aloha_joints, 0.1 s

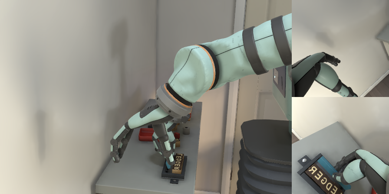R joints 65 15 -66 96 81 -117 122, 403 62 50, -32 -1 -95, 95 2 -32, 3, tips 13 29 104, 20 45 105, 5 45 105. L joints 44 123 -53 122 104 -37 37, 401 450 233, 0 0 -100, -100 0 0, 81, tips 13 10 103, 18 -89 104, 3 -90 105. Torso joints 270. Base. Camera 291 988 513, 19 -94 -28, -98 -20 0
[0.774, 2.151, -0.930, 2.129, 1.807, -0.652, 0.640, 1.00, 0.013, 0.010, 0.103, 0.018, -0.089, 0.104, 0.003, -0.090, 0.105, 1.138, 0.267, -1.159, 1.669, 1.417, -2.039, 2.133, 0.04, 0.013, 0.029, 0.104, 0.020, 0.045, 0.105, 0.005, 0.045, 0.105, 0.270, 0.000, 0.000, 0.000]

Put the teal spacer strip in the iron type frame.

[0.774, 2.151, -0.930, 2.129, 1.807, -0.652, 0.640, 1.00, 0.013, 0.010, 0.103, 0.018, -0.089, 0.104, 0.003, -0.090, 0.105, 1.119, 0.266, -1.169, 1.667, 1.376, -2.013, 2.111, 0.00, 0.015, 0.040, 0.100, 0.019, 0.039, 0.103, 0.004, 0.040, 0.103, 0.270, 0.000, 0.000, 0.000]
